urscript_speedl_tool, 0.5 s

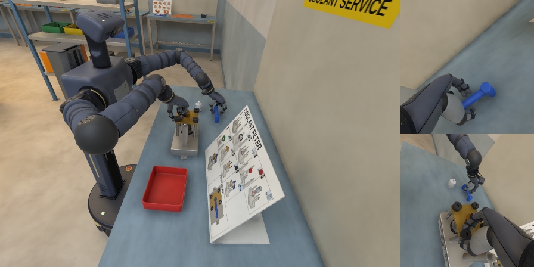R -76 500 740, 0 100 0, 73 0 69, 20, tips 18 29 124, 23 64 125, 5 65 125, -9 40 58, -21 40 53. L 140 615 990, 0 100 0, -100 0 4, 34, tips 15 -22 124, 24 -71 126, 6 -72 125, -10 -41 65, -22 -40 57. Base. Camera 1497, 4 62 78, 100 -6 0

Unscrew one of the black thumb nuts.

speedl(in_tool([0.000, 0.000, 0.000, 0.00, 0.00, 0.08]), a=5) # right
rq_move(182) # right
set_thumb([0.003, -0.061, 0.021]) # right
set_index([0.004, 0.033, 0.008]) # right
set_middle([0.000, 0.035, 0.012]) # right
set_ring([0.000, 0.000, 0.002]) # right
set_little([0.000, 0.000, 0.000]) # right
speedl(in_tool([-0.009, 0.010, -0.086, 0.00, 0.00, 0.23]), a=5) # left
rq_move(154) # left
set_thumb([0.000, 0.004, 0.000]) # left
set_index([0.001, -0.004, -0.002]) # left
set_middle([0.000, -0.004, 0.000]) # left
set_ring([0.000, 0.002, 0.001]) # left
set_little([0.001, 0.001, 0.005]) # left
set_base([0.000, 0.000, 0.000])
